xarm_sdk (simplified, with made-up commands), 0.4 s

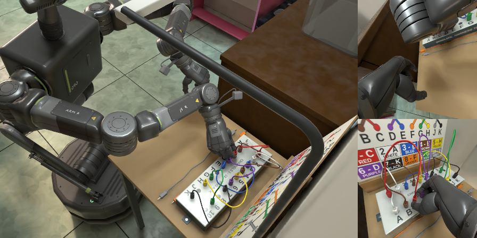R 684 0 69, 50 15 -85, 30 -95 0, 6, tips 15 31 124, 16 61 125, 7 44 72, -10 41 62, -21 39 58. L 488 151 119, 0 0 -100, -100 -5 0, 41, tips 15 -9 124, 15 -85 125, 7 -44 74, -10 -40 66, -22 -39 59. Base. Camera 714 -543 900, -24 57 -79, 92 39 0
right.set_servo_cartesian([683.6, 0.0, 69.0, 179.7, -31.3, 17.6])
right.set_gripper_position(51)
right.move_thumb(15.0, 31.5, 124.4)
right.move_index(15.6, 60.9, 125.2)
right.move_middle(6.6, 43.6, 71.8)
right.move_ring(-10.0, 41.0, 61.7)
right.move_little(-21.5, 39.0, 58.1)
left.set_servo_cartesian([488.5, 151.0, 119.1, 180.0, -0.2, -87.1])
left.set_gripper_position(362)
left.move_thumb(14.7, -8.6, 124.4)
left.move_index(14.5, -85.4, 125.4)
left.move_middle(6.7, -43.6, 74.2)
left.move_ring(-10.0, -40.2, 65.9)
left.move_little(-21.6, -38.8, 59.3)
base.move(0.0, 0.0, 0.0)

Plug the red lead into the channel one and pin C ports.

right.set_servo_cartesian([674.8, 0.0, 89.1, 180.2, -31.6, 17.5])
right.set_gripper_position(90)
right.move_thumb(15.2, 30.1, 124.7)
right.move_index(14.6, 65.5, 124.4)
right.move_middle(5.8, 44.1, 77.1)
right.move_ring(-10.0, 41.3, 64.8)
right.move_little(-21.2, 39.3, 59.3)
left.set_servo_cartesian([488.5, 150.7, 118.8, 180.0, -0.1, -87.1])
left.set_gripper_position(485)
left.move_thumb(14.8, 0.8, 124.4)
left.move_index(14.6, -94.6, 125.3)
left.move_middle(6.6, -43.6, 73.8)
left.move_ring(-10.1, -40.2, 65.8)
left.move_little(-21.1, -39.2, 58.9)
